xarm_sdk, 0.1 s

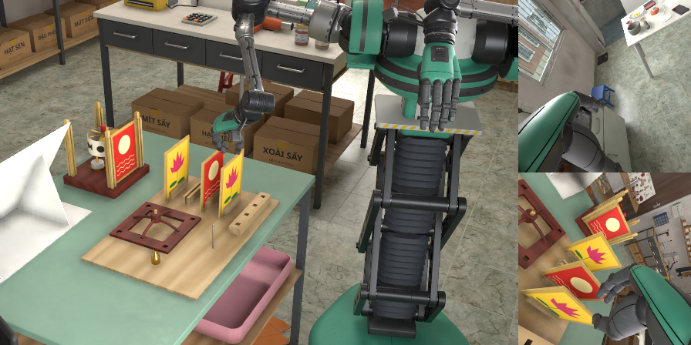R 179 -528 196, -37 13 -92, -33 -94 0, 22, tips 15 28 125, 24 65 126, 6 66 126, -10 40 66, -22 39 59. L 488 -92 483, 0 0 -100, -100 0 0, 96, tips 15 12 123, 21 -106 124, 4 -106 125, -13 -107 122, -28 -104 102. Base. Camera 1775 -303 1056, -86 -8 -50, -11 99 3
right.set_servo_cartesian([178.6, -528.1, 195.8, 179.8, 23.2, -19.3])
right.set_gripper_position(195)
right.move_thumb(14.9, 28.3, 124.6)
right.move_index(24.0, 64.8, 125.7)
right.move_middle(6.0, 65.8, 125.5)
right.move_ring(-10.0, 39.9, 66.0)
right.move_little(-21.7, 39.4, 59.2)
left.set_servo_cartesian([488.2, -92.0, 482.7, 179.8, 0.0, -90.0])
left.set_gripper_position(850)
left.move_thumb(15.0, 12.0, 123.1)
left.move_index(21.1, -105.7, 124.2)
left.move_middle(3.9, -106.2, 125.3)
left.move_ring(-12.6, -106.9, 121.5)
left.move_little(-28.2, -104.4, 102.2)
base.move(0.0, 0.0, 0.0)

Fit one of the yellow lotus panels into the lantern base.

right.set_servo_cartesian([179.9, -526.3, 187.5, 179.8, 23.2, -19.3])
right.set_gripper_position(196)
right.move_thumb(15.0, 28.1, 124.6)
right.move_index(24.0, 64.9, 125.7)
right.move_ring(-10.0, 39.9, 66.2)
right.move_little(-21.6, 39.4, 59.3)
left.set_servo_cartesian([488.5, -91.8, 482.6, 179.7, -0.1, -90.0])
base.move(-0.1, 0.1, 0.0)
